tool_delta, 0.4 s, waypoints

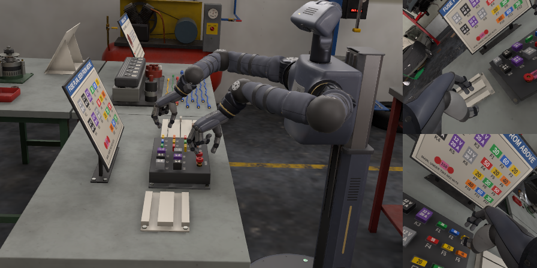R -112 623 1765, 0 100 0, -100 0 1, 22, tips 15 28 124, 24 66 126, 5 65 125, -10 42 60, -22 40 55. L 38 570 1404, 0 100 1, 100 0 4, 36, tips 15 -21 124, 24 -72 126, 6 -72 125, -10 -41 66, -22 -39 59. Base. Camera 1554, 2 35 94, 100 -5 0

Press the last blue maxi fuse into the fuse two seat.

R420467469500500497501t500500500i500500500m500500500r500499504l501499505 L501500500500500500499t500500500m500499500r500500500l500500500 B500500500
